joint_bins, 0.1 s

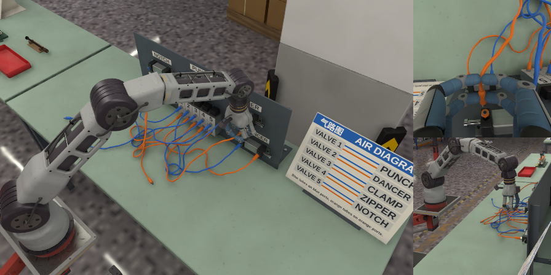R joints 25 46 60 1 71 -110, 944 -297 217, 7 -1 -100, 9 100 0, 0, tips 18 -9 130, 18 7 129, -18 11 131, -18 -11 131. Torso joints 402. Base. Camera 278 -740 1089, 50 45 -74, 65 -76 -2

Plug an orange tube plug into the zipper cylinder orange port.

128 131 123 129 132 126 0 128 128 128 128 128 128 128 128 128 128 128 128 128 128 128 128
